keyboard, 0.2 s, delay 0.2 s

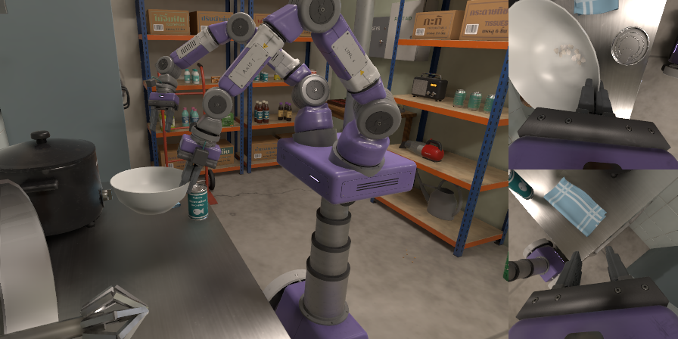R -328 311 1198, -9 87 -49, -98 0 18, 46. L -165 355 792, -36 93 -8, 91 37 20, 7. Camera 480, 1 36 93, 100 -2 0

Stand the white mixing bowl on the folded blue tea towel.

L> a14 f5 w39 e2 x7
